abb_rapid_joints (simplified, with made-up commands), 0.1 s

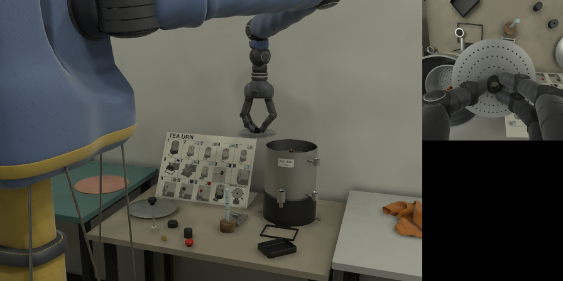R joints 98 34 -112 90 -72 7 47, 835 -226 371, -1 1 -100, -15 99 1, 13, tips 0 -19 176, 15 19 178, -15 15 177. Torso joints 921. Base. Camera -774 -907 779, 85 46 -26, 48 -88 -1
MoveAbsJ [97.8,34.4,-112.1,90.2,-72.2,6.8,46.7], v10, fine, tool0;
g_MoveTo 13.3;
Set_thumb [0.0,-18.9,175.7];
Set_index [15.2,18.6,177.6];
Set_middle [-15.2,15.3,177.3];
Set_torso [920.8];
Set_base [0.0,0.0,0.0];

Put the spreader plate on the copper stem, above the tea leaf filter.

MoveAbsJ [99.1,35.1,-113.5,85.6,-72.1,8.8,41.9], v300, fine, tool0;
g_MoveTo 0.0;
Set_thumb [0.0,-4.6,170.2];
Set_index [15.2,6.1,173.0];
Set_middle [-15.2,3.4,172.4];
Set_torso [922.7];
